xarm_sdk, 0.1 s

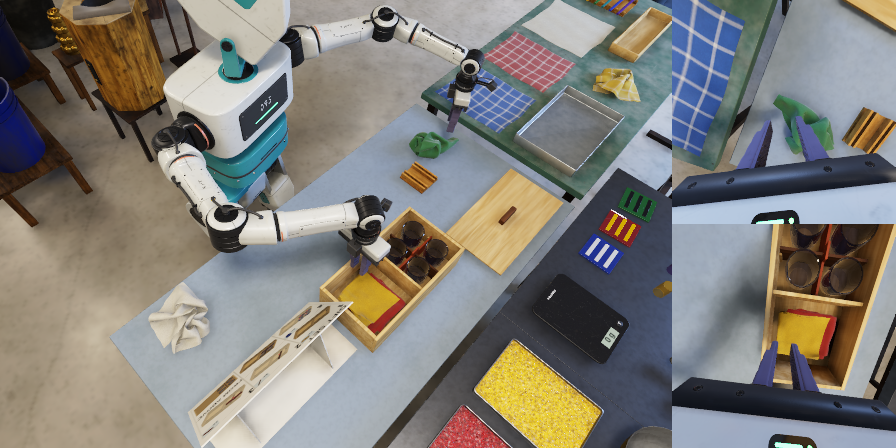R 555 -167 152, 0 0 -100, 97 -23 0, 23. L 532 538 88, 0 0 -100, 34 -94 0, 44. Base. Camera 757 -686 1211, -26 48 -84, 85 53 4
right.set_servo_cartesian([554.5, -166.9, 151.9, -179.8, -0.1, 76.7])
right.set_gripper_position(150)
left.set_servo_cartesian([531.9, 538.1, 87.7, -179.9, 0.2, 20.1])
left.set_gripper_position(292)
base.move(0.0, 0.0, 0.0)

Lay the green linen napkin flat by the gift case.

right.set_servo_cartesian([554.5, -167.0, 151.9, -179.8, -0.1, 76.7])
left.set_servo_cartesian([539.1, 548.3, 79.7, -179.9, -0.3, 26.1])
